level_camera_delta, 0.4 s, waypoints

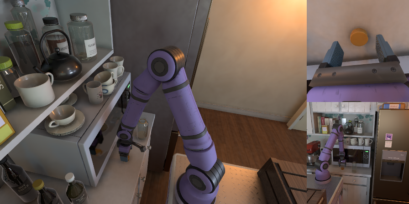R -89 811 562, 0 100 0, -18 0 -98, 74. Camera 866, 5 61 79, 100 -8 0

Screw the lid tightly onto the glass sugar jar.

R495536499500500500500
